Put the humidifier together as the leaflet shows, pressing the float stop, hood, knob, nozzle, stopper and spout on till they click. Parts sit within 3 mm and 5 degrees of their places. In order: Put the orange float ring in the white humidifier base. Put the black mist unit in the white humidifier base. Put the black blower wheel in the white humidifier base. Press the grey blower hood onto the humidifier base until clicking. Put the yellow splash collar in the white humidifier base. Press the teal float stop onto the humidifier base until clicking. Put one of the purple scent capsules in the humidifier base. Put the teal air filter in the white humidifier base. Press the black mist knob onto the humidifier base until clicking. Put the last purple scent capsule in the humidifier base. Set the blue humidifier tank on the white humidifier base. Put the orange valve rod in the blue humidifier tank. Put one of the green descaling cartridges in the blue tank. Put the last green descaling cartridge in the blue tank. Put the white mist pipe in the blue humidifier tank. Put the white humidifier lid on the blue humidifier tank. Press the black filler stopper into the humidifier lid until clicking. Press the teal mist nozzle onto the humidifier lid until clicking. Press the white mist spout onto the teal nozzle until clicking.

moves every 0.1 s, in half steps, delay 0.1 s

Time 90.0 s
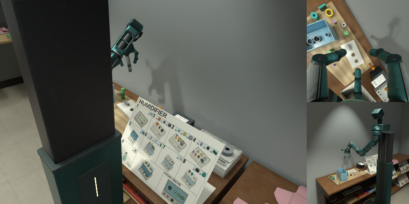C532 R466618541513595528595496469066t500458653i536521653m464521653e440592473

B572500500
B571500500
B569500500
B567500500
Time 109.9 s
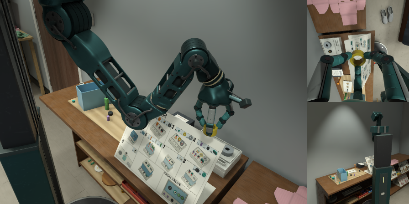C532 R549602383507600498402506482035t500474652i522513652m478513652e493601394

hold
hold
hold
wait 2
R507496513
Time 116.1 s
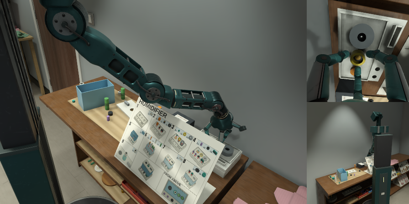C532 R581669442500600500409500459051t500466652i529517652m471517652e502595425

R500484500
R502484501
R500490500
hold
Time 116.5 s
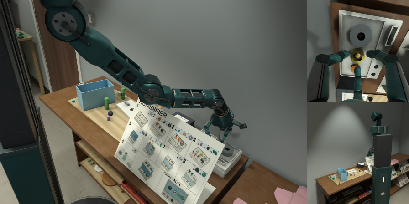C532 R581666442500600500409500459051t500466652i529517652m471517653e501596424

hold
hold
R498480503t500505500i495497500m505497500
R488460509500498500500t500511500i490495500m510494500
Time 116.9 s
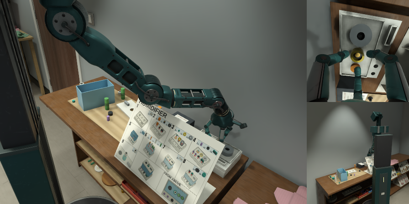C532 R581663442500600500409500459046t500469652i527515652m473516653e500596424

R469446517500492500500t500512500i490494500m510494500
R451440528500484500500t500501499i498499499m502499499
R432440538500476500500t500506498i492495497m509495497
R422448545499472502500t500504500i497498500m504498500
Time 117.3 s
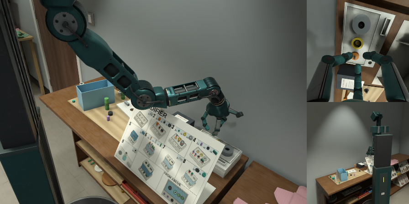C532 R572652448501600500413501450030t500476651i520511651m480511652e492604425

R416458549499466502500t500505499i494497498m506497498
R416466549499464502500t500509497i489493495m511494495
R418472547500462503500t500499501i501501501m499500501
R420476544500462503500t500502499i497498499m503498499
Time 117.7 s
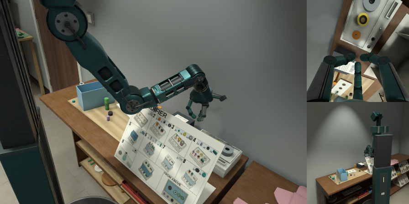C532 R554644458501600500429501430011t500484650i511506649m489506649e482610427

R423480544500462503500t500496502i506503503m494503503
R424484545500462503500i504502502
R424486545500464503500t500498502
R426486544499464502500m498501501
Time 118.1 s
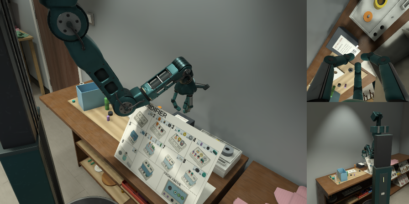C532 R537640467501600500451501413021t500480652i516509652m484509652e474613429

R427488542499462502500
R427490542500462503500
R426492544500464503500
R424492542500464503500
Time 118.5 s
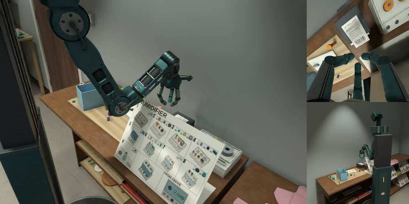C532 R522637476501600500476500403022t500481653i517510652m483510652e469615431

R423494544502464501500
R422496545502464501500
R418498547499464502500
R414500549499464502500
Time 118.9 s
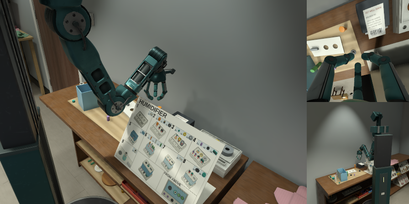C532 R504636486501600500503500400022t500481653i517510652m483510652e463616434

R415504548502466501500
R420510544502470501500
R437518535502478501500
R458522525500488503500
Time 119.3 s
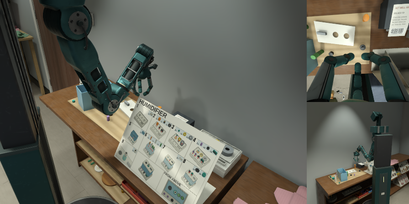C532 R488639495501600500525500403022t500481653i517510652m483510652e457617436

R480514512
R495506504500498500500
hold
R500500500
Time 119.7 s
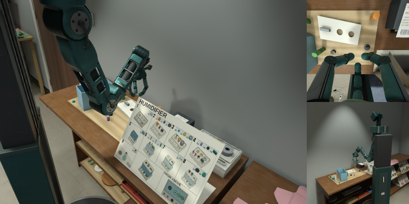C532 R485641497500600500528500404022t500481653i517510652m483510652e456618435

hold
B500500506
B500500518
B500500532
R499500502 B500500544
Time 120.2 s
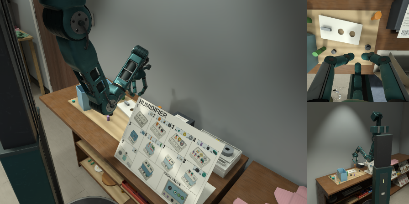C532 R482640499500600500531500405022t500481653i517510652m483510652e454618437

B500500555
R496500502 B500500564
B500500571
B500500575
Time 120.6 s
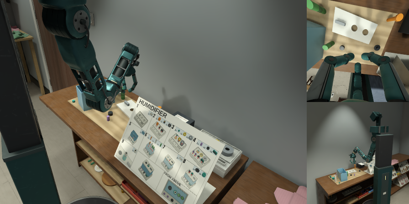C532 R465641508500600500546500411022t500481653i517510652m483510652e448618442

B500500577
B500500576
B500500574
B500500569
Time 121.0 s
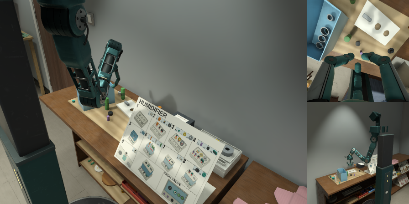C532 R441641515500600500565500424022t500481653i517510652m483510652e440618448

B500500562
B500500552
B500500541
B500500530
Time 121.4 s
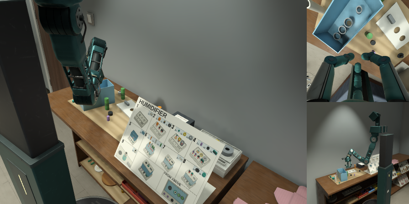C532 R422641517500600500578500437022t500481653i517510652m483510652e433618450

R502500501 B500500517
R504500501
hold
hold
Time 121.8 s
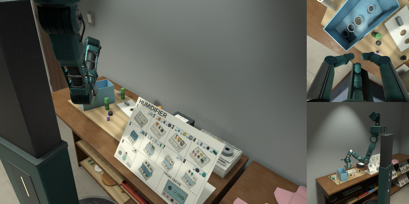C532 R417641517500600500580500440022t500481653i517510652m483510652e432618450

hold
hold
R484492510499496498500
R467486525499492498500
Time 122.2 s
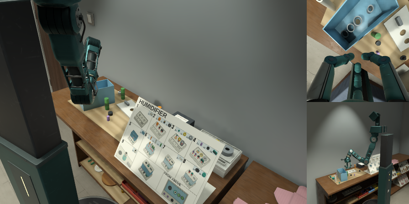C532 R417640517500600500580500440022t500481653i517510652m483510652e431617451

R445494542499486496500
R430506554500478494500
R419520561499472490500
R418532563499470490500
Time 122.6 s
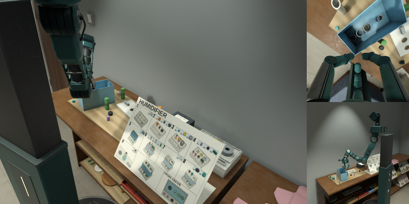C532 R405640527505600500587496451022t500481652i517510652m483510652e425612463

R421548560498472492500
R430562554498476494500
R443578544501482496500
R457590532501488498500
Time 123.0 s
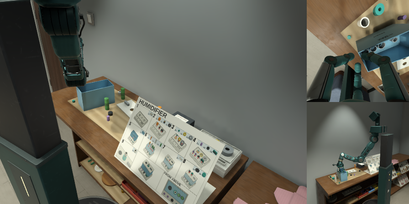C532 R389652539512599499594489469022t500481653i517510652m483510652e417605473

R476600519
R492598508
R498582501
R500558500
